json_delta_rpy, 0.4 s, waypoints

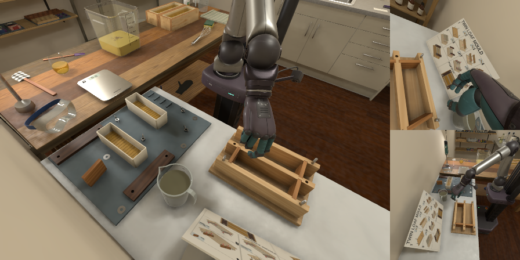R 501 309 218, 9 -6 -99, 72 70 3, 24, tips 15 27 125, 24 67 125, 6 66 125, -10 40 66, -21 40 59. Base. Camera 848 344 625, -55 -35 -76, -59 81 5

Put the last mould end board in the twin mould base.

{"arm": {"position": {"x": 53.5, "y": -114.3, "z": 0.0}, "rotation": {"roll": 3.4, "pitch": 3.8, "yaw": -32.0}, "thumb": {"thumb_x": 0.2, "thumb_y": -0.1, "thumb_z": 0.0}, "index": {"index_x": 0.0, "index_y": 0.1, "index_z": 0.0}, "middle": {"middle_x": 0.0, "middle_y": 0.1, "middle_z": 0.0}, "ring": {"ring_x": 0.0, "ring_y": 0.0, "ring_z": 0.2}, "little": {"little_x": -0.4, "little_y": 0.0, "little_z": -0.7}}}
